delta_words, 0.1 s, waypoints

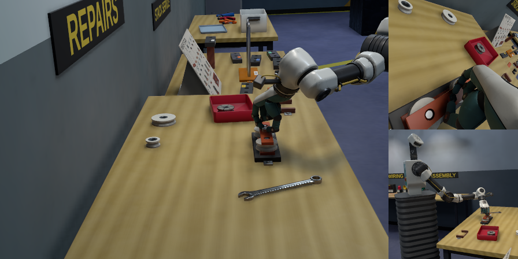R 172 487 1338, 0 100 0, -49 0 87, 8, tips 18 30 107, 18 61 108, 7 45 63, -10 41 56, -22 41 51. Base. Camera 534, -1 33 94, 100 4 0

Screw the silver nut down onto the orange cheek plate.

R left 2 ccw 43 tipright 1 open 5t499496500i499506500m500498510r500499508l501498506 B500499501
